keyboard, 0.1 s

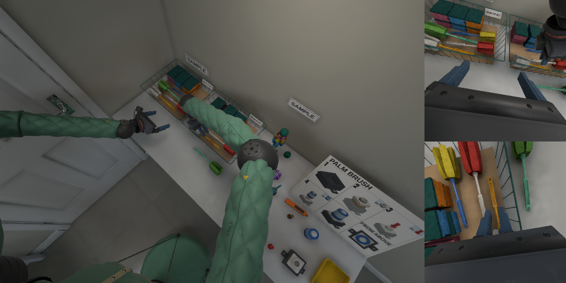R -66 962 484, 33 89 -31, -69 0 -73, 17. L -299 891 530, 58 57 58, 70 0 -71, 107. Base. Camera 1040, -3 91 41, 100 3 0

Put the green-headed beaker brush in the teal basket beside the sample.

R> d1 r5 s21 i1 j1 z19
